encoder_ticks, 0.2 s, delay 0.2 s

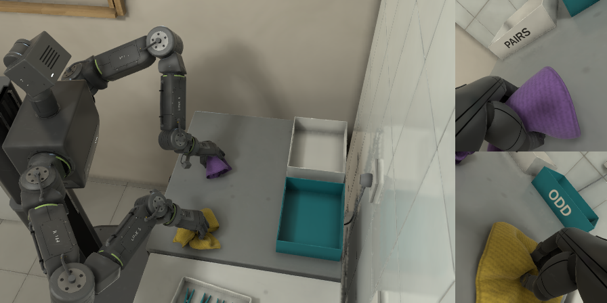R joints 85 68 -101 135 39 -62 70, 444 -197 20, 5 1 -100, 98 19 5, 0, tips 14 37 102, 18 50 104, 3 48 104, -10 46 103, -24 48 92. L joints 114 11 -131 116 60 -74 136, 485 54 16, 8 3 -100, -92 -39 -9, 19, tips 13 -27 102, 18 -57 105, 3 -60 104, -10 -58 103, -23 -59 92. Torso joints 657. Base. Camera 617 -899 1160, -5 66 -75, 100 1 -6
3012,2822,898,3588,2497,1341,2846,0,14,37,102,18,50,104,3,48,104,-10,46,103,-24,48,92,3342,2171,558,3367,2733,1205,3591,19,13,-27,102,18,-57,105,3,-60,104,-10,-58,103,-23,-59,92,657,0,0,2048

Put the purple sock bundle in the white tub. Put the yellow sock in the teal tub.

3108,2825,968,3595,2664,1278,2781,0,14,43,100,17,43,103,3,46,104,-10,45,103,-24,47,92,3423,2204,579,3388,2801,1215,3533,1,14,-35,101,17,-50,104,4,-55,104,-10,-52,103,-23,-54,92,658,0,0,2048
